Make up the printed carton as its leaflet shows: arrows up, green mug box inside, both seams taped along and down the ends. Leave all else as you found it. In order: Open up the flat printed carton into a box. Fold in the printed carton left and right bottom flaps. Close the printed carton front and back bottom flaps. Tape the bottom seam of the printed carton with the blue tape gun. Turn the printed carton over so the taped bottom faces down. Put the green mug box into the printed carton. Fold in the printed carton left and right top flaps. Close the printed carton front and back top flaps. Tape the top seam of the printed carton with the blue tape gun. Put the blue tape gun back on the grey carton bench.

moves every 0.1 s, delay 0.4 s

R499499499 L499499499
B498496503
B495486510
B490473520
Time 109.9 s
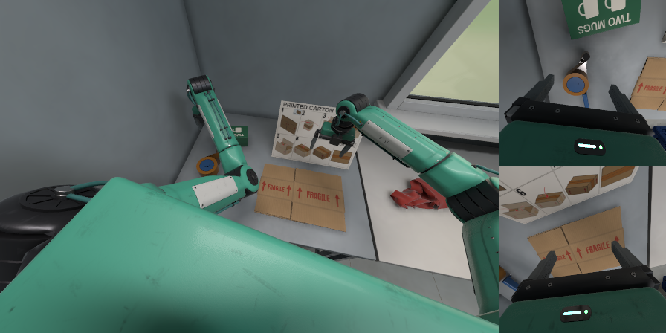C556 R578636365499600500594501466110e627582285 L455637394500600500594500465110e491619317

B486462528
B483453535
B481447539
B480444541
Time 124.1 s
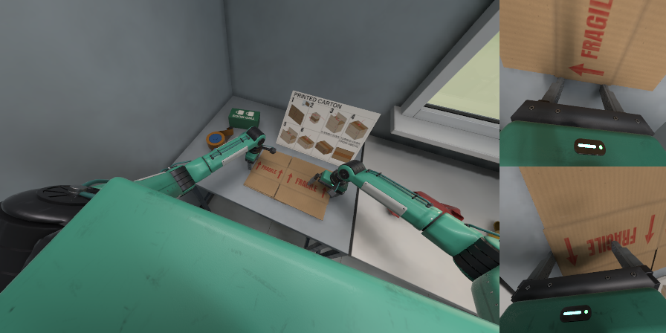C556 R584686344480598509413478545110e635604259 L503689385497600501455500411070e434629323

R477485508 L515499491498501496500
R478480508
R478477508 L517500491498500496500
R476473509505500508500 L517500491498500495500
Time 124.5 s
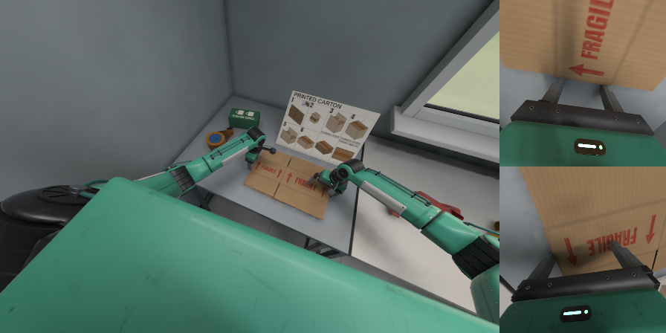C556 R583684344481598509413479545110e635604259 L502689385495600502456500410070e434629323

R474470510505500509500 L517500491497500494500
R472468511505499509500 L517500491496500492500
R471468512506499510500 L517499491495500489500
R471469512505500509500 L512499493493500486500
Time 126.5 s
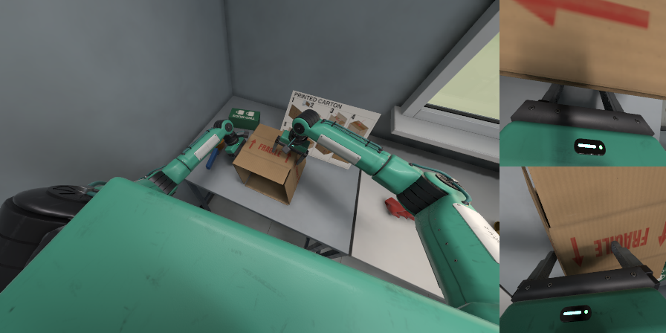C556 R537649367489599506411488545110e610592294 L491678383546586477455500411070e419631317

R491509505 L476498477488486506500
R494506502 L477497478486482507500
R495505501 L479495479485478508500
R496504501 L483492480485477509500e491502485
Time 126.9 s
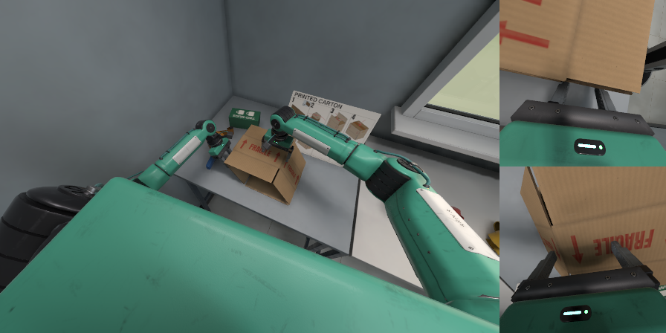C556 R527654372500600500411500545110e593591304 L475673373545585474462492408050e403629308

R496504501 L487490479484477509500
R497506501 L493488480484477509500
R497508500 L498486481485476510500
L504484481485476511500e490495497
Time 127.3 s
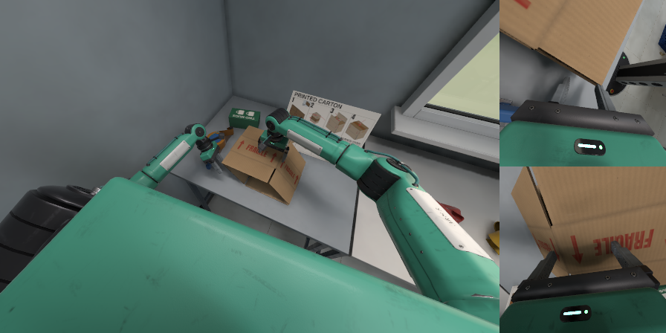C556 R524657374500600500411500545110e587592305 L464672364544584469493469405050e394629300

R500508499 L509483482486476510500e490494499
L514484484491476510500
L518486486497475511500
L521488488502474510500
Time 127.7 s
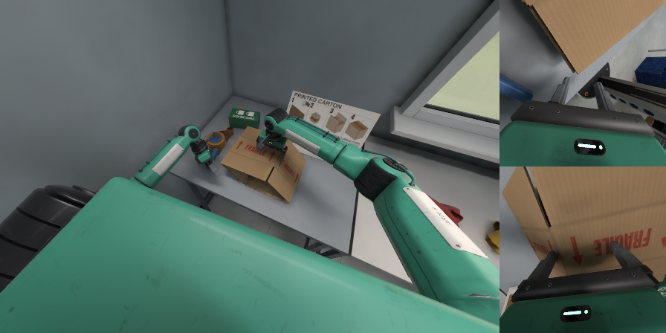C556 R522657375499600501411498545110e585592306 L462666356544583466532450419050e391630295

L523491490507474509500
L526495491512478507500
L528498492517483505500
L528502494523489503500
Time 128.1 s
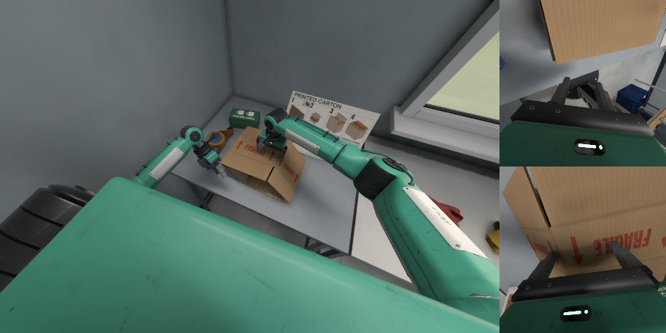C556 R522657376499600501411498545110e585592306 L468660350543586472563450441050e389630292

L526506495527495502500
L521510498528497501500
L516512501529497500500
L512511505529498500500
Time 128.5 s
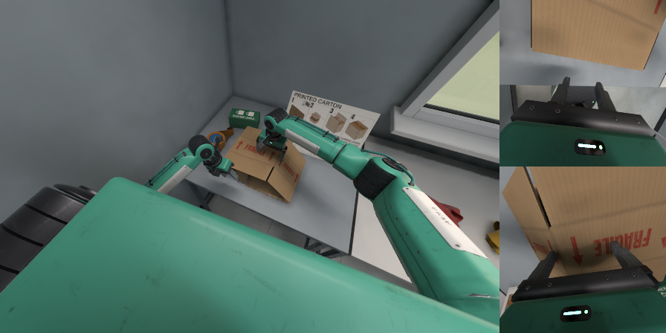C556 R522657376498600501411498545110e585592306 L480658346536593508586470459050e392635285

L508508507527499499500
L504504506518499499500
L502502504510500500500
L501501503505500500500
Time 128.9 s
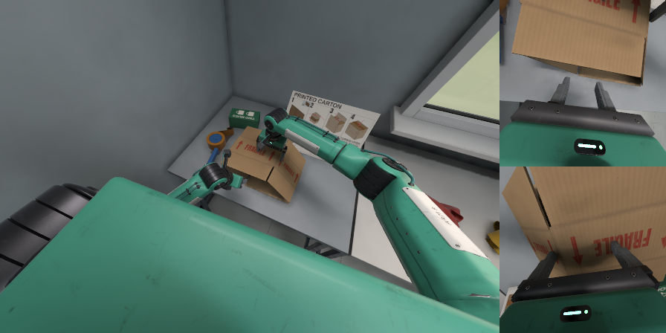C556 R522657376498600501411498545110e585592306 L488662346534584543589487456050e395639272

hold
hold
hold
hold
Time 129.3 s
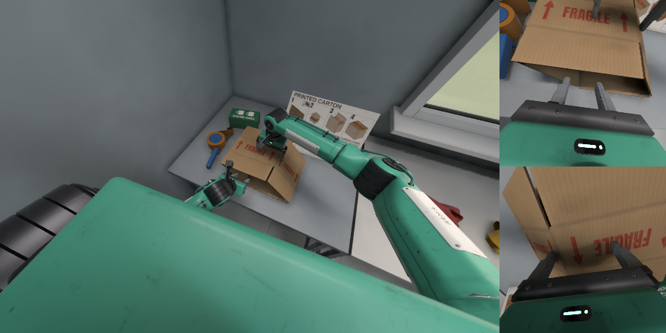C556 R522657376498600501411498545110e585592307 L491664348533568566589500455050e396640261

L500501500
L500501501
hold
hold
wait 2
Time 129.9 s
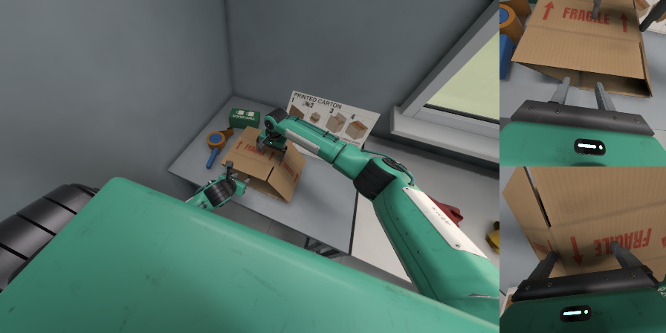C556 R522657376498600501411498545110e585592306 L491664348533567566589500455050e397641260

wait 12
R502506497
R511496493
R522484487
R533472482
R540468477e544486487
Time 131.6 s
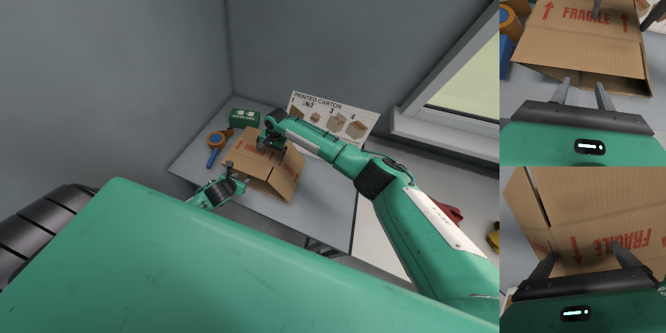C556 R522657376498600501411498545110e585592306 L491664349533567566589500455050e397641260

R545469475e547485483
R543472475500500500460
R528479478503497501460
R511485479507493501460
